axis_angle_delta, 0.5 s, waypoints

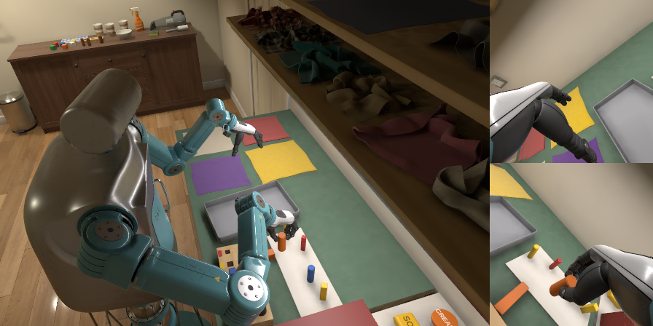R 483 -32 161, 1 1 -100, 98 21 1, 20, tips 15 28 124, 21 63 125, 4 64 125. L 460 360 243, 0 -1 -100, -97 -26 0, 96, tips 15 12 123, 21 -106 124, 4 -106 125. Base. Camera 265 -756 1033, 13 79 -60, 98 -20 -6

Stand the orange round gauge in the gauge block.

right position: -10.3 -8.5 -0.9; rotation: -0.10 0.09 -0.99 6.5; gripper: 0.5; thumb: 0.0 1.1 -0.3; index: 0.0 -0.5 -0.1; middle: 0.0 -0.5 -0.2
left rotation: 0.97 0.10 0.22 0.1
